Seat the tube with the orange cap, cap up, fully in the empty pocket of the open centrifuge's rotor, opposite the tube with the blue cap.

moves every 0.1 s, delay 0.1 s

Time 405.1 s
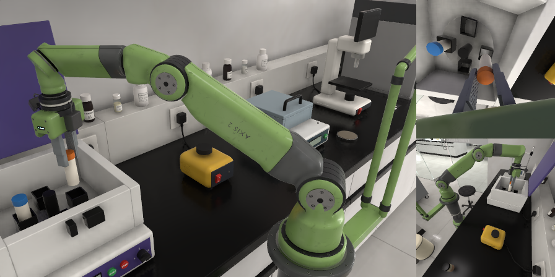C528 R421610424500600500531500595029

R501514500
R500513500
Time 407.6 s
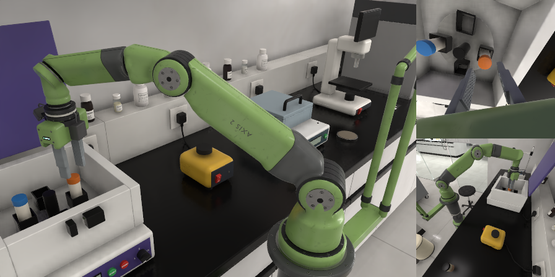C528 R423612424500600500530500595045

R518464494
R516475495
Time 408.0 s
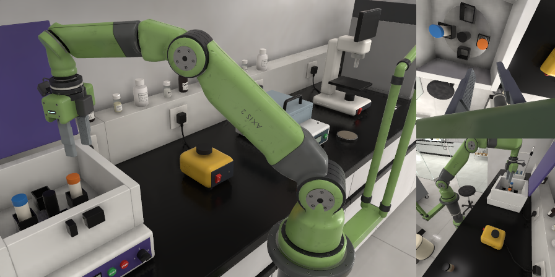C528 R430598421500600500530500595045

hold
R500500500
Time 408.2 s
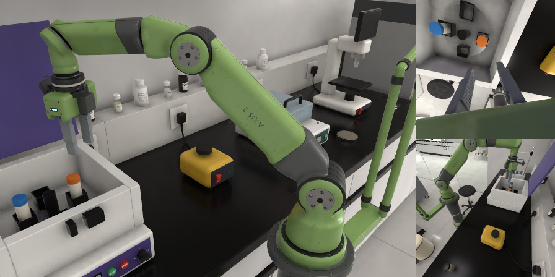C528 R431598421500600500530500595045

hold
hold
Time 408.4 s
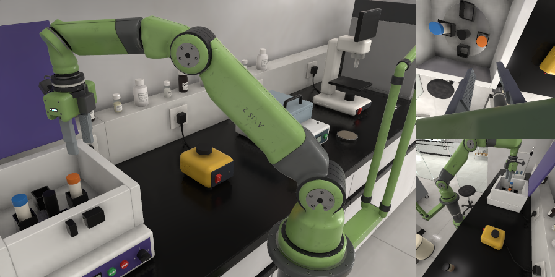C528 R431598421500600500530500595045

hold
hold
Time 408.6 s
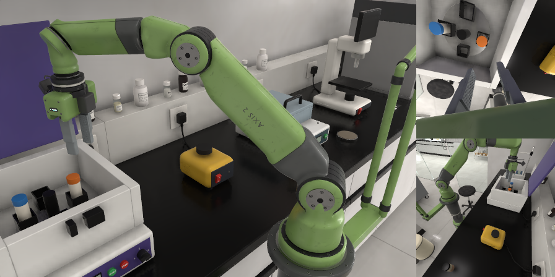C528 R431598421500600500530500595045

hold
hold
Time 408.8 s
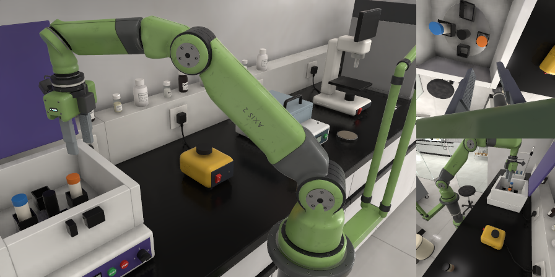C528 R431598421500600500530500595045

done
